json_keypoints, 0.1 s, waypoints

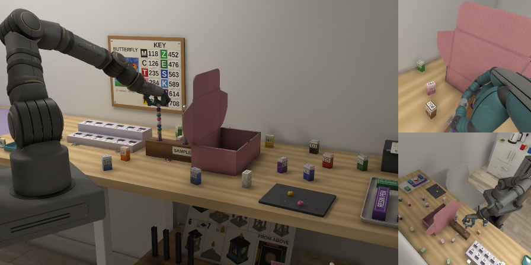R 521 254 174, 39 36 -85, 69 -73 0, 4, tips 13 26 90, 15 48 92, 6 38 52. Base. Camera -170 -1005 498, 54 80 -28, 83 -56 -1
{"arm": {"points": [474.2, 210.5, 275.9, 512.2, 262.6, 174.0, 528.9, 245.0, 174.1], "thumb": [13.4, 26.4, 90.0], "index": [15.5, 48.5, 91.6], "middle": [5.7, 38.0, 52.2]}, "base": [0.0, 0.0, 0.000]}

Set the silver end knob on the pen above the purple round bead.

{"arm": {"points": [474.3, 210.1, 275.0, 513.8, 261.0, 173.3, 527.6, 246.5, 173.3], "thumb": [13.7, 30.3, 88.8], "index": [16.3, 43.8, 89.3], "middle": [5.7, 37.0, 53.1]}, "base": [-0.1, 0.0, 0.000]}
